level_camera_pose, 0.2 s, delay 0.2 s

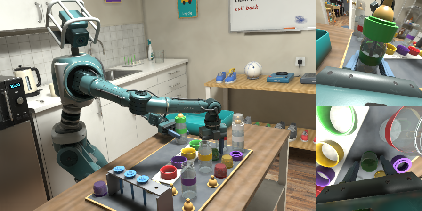R 194 579 1155, -1 100 0, 97 1 24, 62. L 77 562 1341, 67 19 -72, -73 -1 -68, 52. Base. Camera 1421, -2 29 96, 100 8 0
R549645539499600500597501524062 L519640585567519428427499432052 B500500500

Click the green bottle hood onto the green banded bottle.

R549647539500600500597500524042 L519640585567519428427498432046
